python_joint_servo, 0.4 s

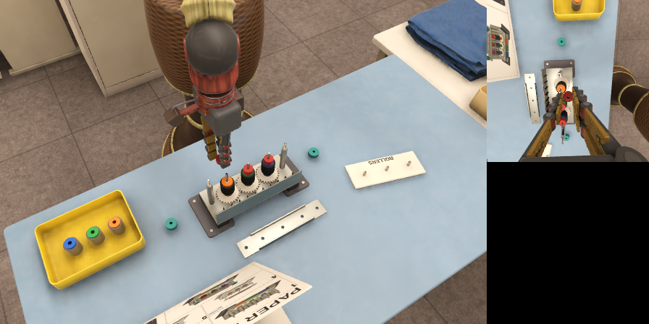R joints 0 20 31 84 0 45 -114, 631 2 163, -1 0 -100, -91 -40 1, 19. Torso joints 262. Base. Camera 1100 -4 817, -56 6 -82, 12 99 0
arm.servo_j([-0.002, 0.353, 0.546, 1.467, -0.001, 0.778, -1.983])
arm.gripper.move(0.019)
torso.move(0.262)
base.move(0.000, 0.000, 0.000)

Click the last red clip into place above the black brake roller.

arm.servo_j([-0.015, 0.407, 0.541, 1.419, 0.004, 0.769, -1.974])
arm.gripper.move(0.012)
